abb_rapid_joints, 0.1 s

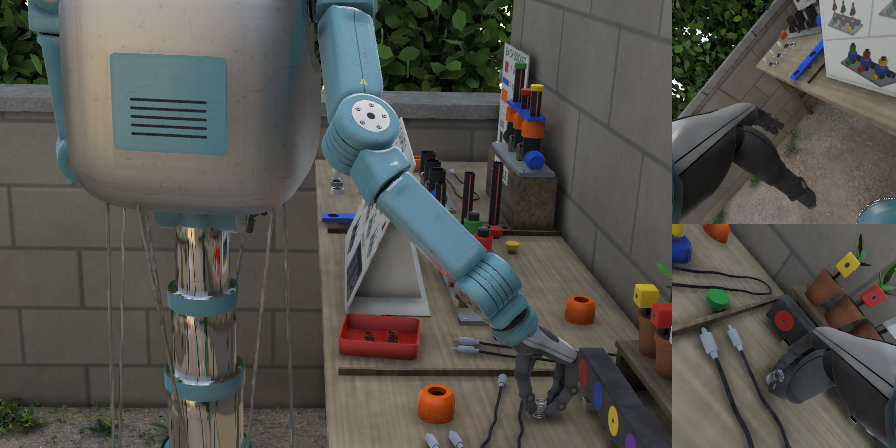R joints -53 5 68 47 118 -35 -78, -275 -576 21, 0 0 -100, 33 -94 0, 10, tips 15 31 124, 22 59 125, 4 53 125. L joints 5 4 -65 101 -28 -84 65, 282 -35 94, 0 0 -100, -100 0 0, 96, tips 15 12 123, 21 -106 124, 4 -106 125. Torso joints 520. Base. Camera -1495 -416 670, 94 11 -31, 13 -99 2
T_ROB_R: MoveAbsJ [-52.8,4.8,68.2,47.5,117.9,-35.1,-78.3], vmax, fine, tool0;
T_ROB_R: g_MoveTo 10.4;
T_ROB_R: Set_thumb [14.8,30.6,124.2];
T_ROB_R: Set_index [21.7,58.8,125.5];
T_ROB_R: Set_middle [4.1,53.1,124.5];
T_ROB_L: MoveAbsJ [5.5,3.8,-65.3,101.4,-28.0,-84.1,65.1], vmax, fine, tool0;
T_ROB_L: g_MoveTo 96.0;
T_ROB_L: Set_thumb [15.1,11.9,123.1];
T_ROB_L: Set_index [21.2,-105.6,124.3];
T_ROB_L: Set_middle [4.1,-106.2,125.3];
Set_torso [519.9];
Set_base [0.0,0.0,0.0];

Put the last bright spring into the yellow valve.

T_ROB_R: MoveAbsJ [-54.8,3.6,67.2,51.4,117.2,-34.2,-75.2], vmax, fine, tool0;
T_ROB_R: g_MoveTo 0.0;
T_ROB_R: Set_thumb [16.0,37.7,122.4];
T_ROB_R: Set_index [20.8,53.8,123.9];
T_ROB_R: Set_middle [4.1,52.8,124.4];
T_ROB_L: MoveAbsJ [5.5,3.8,-65.3,101.5,-28.0,-84.1,65.1], vmax, fine, tool0;
